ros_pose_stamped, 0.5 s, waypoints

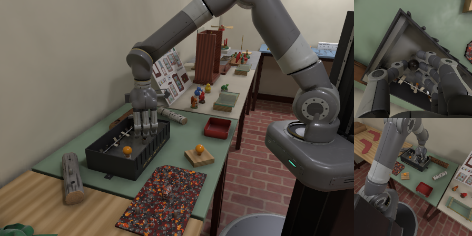R 563 -256 62, 0 -1 -100, -8 100 -1, 26, tips 0 -24 176, 30 17 178, 0 24 176, -30 17 178. Base. Camera 618 626 528, -18 -89 -43, -98 19 2
pose: {position: {x: 0.5633, y: -0.2557, z: 0.0624}, orientation: {x: -0.039, y: 0.999, z: -0.003, w: 0.002}}
gripper: {position: 0.0256}
thumb: {thumb_x: 0.0000, thumb_y: -0.0244, thumb_z: 0.1764}
index: {index_x: 0.0303, index_y: 0.0168, index_z: 0.1781}
middle: {middle_x: 0.0000, middle_y: 0.0244, middle_z: 0.1763}
ring: {ring_x: -0.0303, ring_y: 0.0167, ring_z: 0.1779}
base: {forward: 0.0000, left: 0.0000, turn_left: 0.000}

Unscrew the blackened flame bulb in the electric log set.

pose: {position: {x: 0.5630, y: -0.2549, z: 0.0606}, orientation: {x: -0.424, y: 0.906, z: 0.000, w: 0.001}}
gripper: {position: 0.0107}
thumb: {thumb_x: 0.0000, thumb_y: -0.0120, thumb_z: 0.1724}
index: {index_x: 0.0303, index_y: 0.0167, index_z: 0.1782}
middle: {middle_x: 0.0000, middle_y: 0.0081, middle_z: 0.1704}
ring: {ring_x: -0.0303, ring_y: 0.0169, ring_z: 0.1780}
